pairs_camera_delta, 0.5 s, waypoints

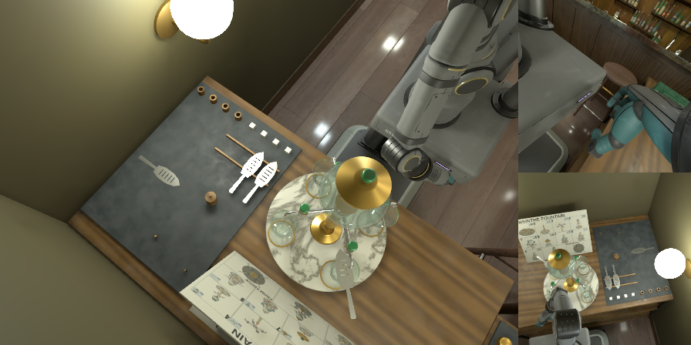R 425 6 938, 17 6 98, 89 43 -18, 31, tips 13 10 91, 13 69 92, 5 37 62. Base. Camera 1044, 0 -34 -94

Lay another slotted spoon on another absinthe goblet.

position x=+0 y=-1 z=+0 grip=+1 thumb thumb_x=+0 thumb_y=+0 thumb_z=+0 index index_x=+0 index_y=+0 index_z=+0 middle middle_x=+0 middle_y=+0 middle_z=+0 | base forward=-19 left=-131 turn_left=+0.0
